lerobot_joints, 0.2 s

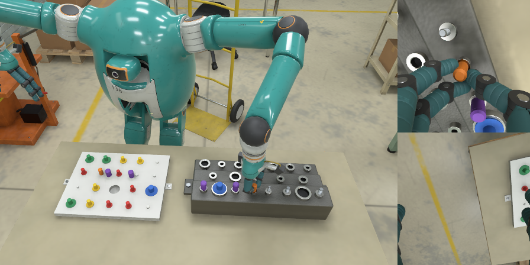R joints 95 94 -61 127 113 -95 -32, 340 -285 277, 0 0 -100, 0 100 0, 126, tips 0 -75 146, 12 74 147, -12 74 147. L joints 110 93 -120 97 -77 69 4, 412 489 115, -8 9 -99, 96 -26 -10, 0, tips 0 10 145, 12 -14 148, -12 1 143. Torso joints 469. Base. Camera 960 456 830, -71 -17 -69, -23 97 0
{"right_j1.pos": 95.4, "right_j2.pos": 93.6, "right_j3.pos": -60.7, "right_j4.pos": 127.5, "right_j5.pos": 112.8, "right_j6.pos": -95.0, "right_j7.pos": -31.5, "right_grip.pos": 100, "right_thumb_x.pos": 0.0, "right_thumb_y.pos": -74.9, "right_thumb_z.pos": 145.6, "right_index_x.pos": 11.5, "right_index_y.pos": 73.7, "right_index_z.pos": 146.7, "right_middle_x.pos": -11.5, "right_middle_y.pos": 73.7, "right_middle_z.pos": 146.7, "left_j1.pos": 110.1, "left_j2.pos": 93.0, "left_j3.pos": -119.5, "left_j4.pos": 97.4, "left_j5.pos": -77.4, "left_j6.pos": 68.8, "left_j7.pos": 3.9, "left_grip.pos": 0, "left_thumb_x.pos": 0.0, "left_thumb_y.pos": 9.7, "left_thumb_z.pos": 145.2, "left_index_x.pos": 11.5, "left_index_y.pos": -13.8, "left_index_z.pos": 147.5, "left_middle_x.pos": -11.5, "left_middle_y.pos": 1.3, "left_middle_z.pos": 143.1, "t1.pos": 469.2, "forward.pos": 0.0, "left.pos": 0.0, "turn_left.pos": 0.0}

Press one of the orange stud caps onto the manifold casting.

{"right_j1.pos": 95.3, "right_j2.pos": 93.6, "right_j3.pos": -60.7, "right_j4.pos": 127.5, "right_j5.pos": 112.8, "right_j6.pos": -95.0, "right_j7.pos": -31.5, "right_grip.pos": 100, "right_thumb_x.pos": 0.0, "right_thumb_y.pos": -74.9, "right_thumb_z.pos": 145.6, "right_index_x.pos": 11.5, "right_index_y.pos": 73.6, "right_index_z.pos": 146.8, "right_middle_x.pos": -11.5, "right_middle_y.pos": 73.6, "right_middle_z.pos": 146.8, "left_j1.pos": 110.8, "left_j2.pos": 93.4, "left_j3.pos": -119.1, "left_j4.pos": 97.6, "left_j5.pos": -77.3, "left_j6.pos": 69.9, "left_j7.pos": 3.8, "left_grip.pos": 2, "left_thumb_x.pos": 0.0, "left_thumb_y.pos": 12.3, "left_thumb_z.pos": 145.2, "left_index_x.pos": 11.5, "left_index_y.pos": -16.3, "left_index_z.pos": 147.5, "left_middle_x.pos": -11.5, "left_middle_y.pos": -1.2, "left_middle_z.pos": 143.1, "t1.pos": 469.1, "forward.pos": 0.0, "left.pos": 0.0, "turn_left.pos": 0.0}
